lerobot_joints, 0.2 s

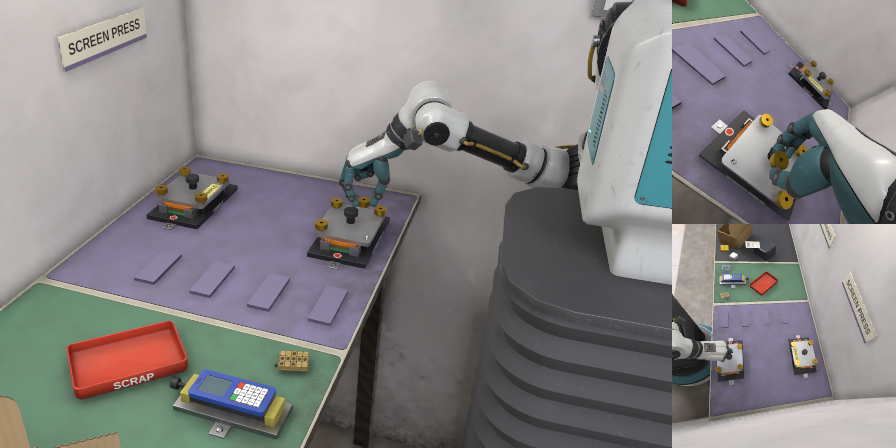R joints -7 32 125 24 -76 14, 405 -318 98, 0 -1 -100, 100 7 0, 17, tips 15 29 124, 25 61 125, 7 62 125, -10 43 56, -22 42 51. Torso joints 406. Base. Camera 197 781 687, 20 -84 -50, -97 -25 4
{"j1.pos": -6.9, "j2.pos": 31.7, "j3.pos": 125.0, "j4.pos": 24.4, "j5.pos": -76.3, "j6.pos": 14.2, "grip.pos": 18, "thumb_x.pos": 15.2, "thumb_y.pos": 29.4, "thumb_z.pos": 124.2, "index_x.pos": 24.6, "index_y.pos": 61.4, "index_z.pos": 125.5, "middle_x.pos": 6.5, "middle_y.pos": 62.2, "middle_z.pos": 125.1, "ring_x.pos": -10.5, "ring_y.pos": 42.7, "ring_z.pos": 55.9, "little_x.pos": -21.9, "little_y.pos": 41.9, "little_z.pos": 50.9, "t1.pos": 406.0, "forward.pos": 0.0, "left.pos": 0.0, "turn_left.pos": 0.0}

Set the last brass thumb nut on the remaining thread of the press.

{"j1.pos": -8.5, "j2.pos": 32.0, "j3.pos": 126.7, "j4.pos": 29.5, "j5.pos": -75.0, "j6.pos": 7.3, "grip.pos": 3, "thumb_x.pos": 18.0, "thumb_y.pos": 43.4, "thumb_z.pos": 120.2, "index_x.pos": 23.0, "index_y.pos": 53.6, "index_z.pos": 122.9, "middle_x.pos": 5.7, "middle_y.pos": 56.3, "middle_z.pos": 122.2, "ring_x.pos": -10.7, "ring_y.pos": 43.0, "ring_z.pos": 55.8, "little_x.pos": -21.4, "little_y.pos": 41.7, "little_z.pos": 51.2, "t1.pos": 406.0, "forward.pos": -0.1, "left.pos": 0.0, "turn_left.pos": 0.0}
